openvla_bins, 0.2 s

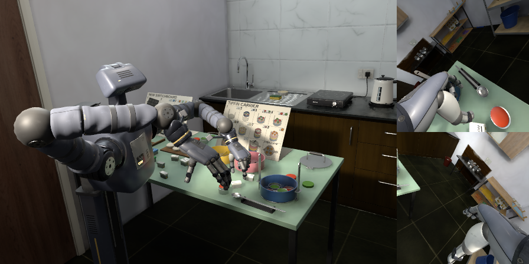R 25 139 924, 7 94 33, 96 3 -28, 96, tips 15 -12 123, 21 106 124, 4 106 125, -13 107 122, -28 104 102. L 177 183 1426, 7 94 33, -55 -24 80, 41, tips 15 -8 124, 15 -85 125, 6 -43 74, -10 -40 66, -21 -39 60. Base. Camera 764, -7 -94 -33

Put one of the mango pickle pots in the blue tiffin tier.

128 128 128 128 128 128 255 128 128 128 128 128 128 128 128 128 128 128 128 128 128 128 110 130 136 129 155 137 109 128 128 128 128 128 128 128 128 128 128 128 128 128 128 128 128 128 128
